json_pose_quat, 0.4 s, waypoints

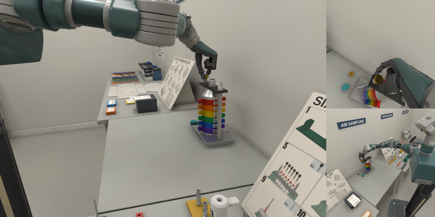R 642 -243 240, 0 0 -100, 90 -45 0, 4, tips 1 33 124, 30 59 125, 6 45 69, -10 42 62, -22 41 56. Base. Camera -11 -833 388, 56 77 -31, 80 -60 -5
{"arm": {"position": [0.642, -0.243, 0.240], "rotation": [0.000, 0.850, 0.527, -0.001], "gripper": 0.004, "thumb": [0.001, 0.033, 0.124], "index": [0.030, 0.059, 0.125], "middle": [0.006, 0.045, 0.069], "ring": [-0.010, 0.042, 0.062], "little": [-0.022, 0.041, 0.056]}, "base": [0.000, 0.000, 0.000]}

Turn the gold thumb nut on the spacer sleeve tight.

{"arm": {"gripper": 0.000, "thumb": [0.018, 0.044, 0.121], "index": [0.021, 0.049, 0.120]}}
